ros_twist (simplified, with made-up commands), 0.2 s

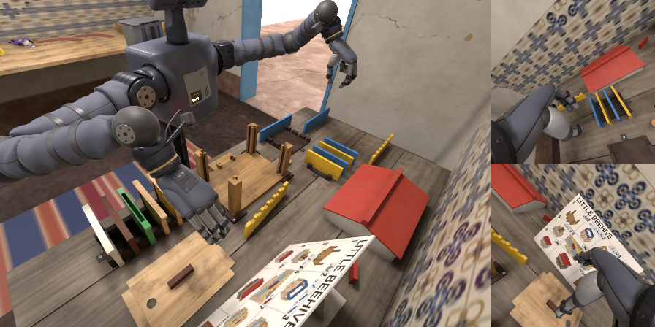R 456 -406 223, 0 0 -100, 100 0 0, 96, tips 15 -12 123, 21 106 124, 4 106 125, -13 107 122, -28 104 102. L 554 251 322, 0 0 -100, -99 10 0, 29, tips 15 -24 125, 24 -67 126, 6 -69 125, -10 -40 66, -21 -39 60. Base. Camera 664 -606 635, -35 65 -67, 86 51 4

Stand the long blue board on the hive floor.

right_twist: {linear: {x: 0.000, y: 0.000, z: 0.000}, angular: {x: 0.00, y: 0.00, z: 0.00}}
right_gripper: {position: 0.096}
right_thumb: {thumb_x: 0.000, thumb_y: 0.000, thumb_z: 0.000}
right_index: {index_x: 0.000, index_y: 0.000, index_z: 0.000}
right_middle: {middle_x: 0.000, middle_y: 0.000, middle_z: 0.000}
right_ring: {ring_x: 0.000, ring_y: 0.000, ring_z: 0.000}
right_little: {little_x: 0.000, little_y: 0.000, little_z: 0.000}
left_twist: {linear: {x: -0.053, y: 0.175, z: -0.158}, angular: {x: 0.00, y: -0.01, z: -0.11}}
left_gripper: {position: 0.023}
left_thumb: {thumb_x: 0.000, thumb_y: -0.002, thumb_z: 0.000}
left_index: {index_x: 0.000, index_y: 0.000, index_z: 0.000}
left_middle: {middle_x: 0.000, middle_y: 0.025, middle_z: 0.000}
left_ring: {ring_x: 0.000, ring_y: 0.000, ring_z: 0.000}
left_little: {little_x: 0.000, little_y: 0.000, little_z: 0.000}
cmd_vel: {linear: {x: 0.000, y: 0.000}, angular: {z: 0.00}}
